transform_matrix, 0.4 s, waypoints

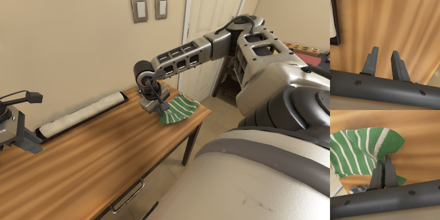R 369 -280 885, -1 -25 -97, -3 97 -25, 4. L 491 116 932, -1 0 -100, -100 7 1, 26. Base. Head -43 46. Camera 99 -55 1259, 51 -48 -72, -68 -73 0
right matrix: -1.000 -0.026 -0.006 0.369 -0.024 0.967 -0.255 -0.280 0.012 -0.254 -0.967 0.885; gripper: 0.004
left matrix: -0.070 -0.998 -0.006 0.491 -0.998 0.070 -0.001 0.116 0.001 0.006 -1.000 0.932; gripper: 0.026
base: 0.000 0.000 0.000
head: -0.750 0.798

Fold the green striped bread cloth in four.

right matrix: -1.000 -0.027 -0.006 0.370 -0.024 0.967 -0.254 -0.286 0.012 -0.254 -0.967 0.890; gripper: 0.006
left matrix: -0.070 -0.998 -0.006 0.492 -0.998 0.070 -0.001 0.115 0.002 0.006 -1.000 0.932
head: -0.748 0.798
